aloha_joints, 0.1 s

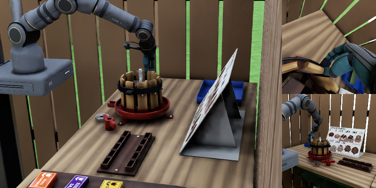R joints 10 52 26 73 7 54 -86, 547 126 144, -1 -18 -98, 3 98 -18, 26, tips 14 20 105, 18 58 105, 5 58 104. Torso joints 577. Base. Camera 984 -1471 670, -27 90 -35, 96 27 -4
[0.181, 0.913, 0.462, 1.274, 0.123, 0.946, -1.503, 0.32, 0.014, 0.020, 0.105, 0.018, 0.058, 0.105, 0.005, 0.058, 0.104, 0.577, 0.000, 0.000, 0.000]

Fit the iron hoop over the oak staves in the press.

[0.171, 0.913, 0.454, 1.265, 0.116, 0.949, -1.492, 0.13, 0.019, 0.061, 0.083, 0.017, 0.037, 0.097, 0.005, 0.041, 0.098, 0.577, 0.000, 0.000, 0.000]
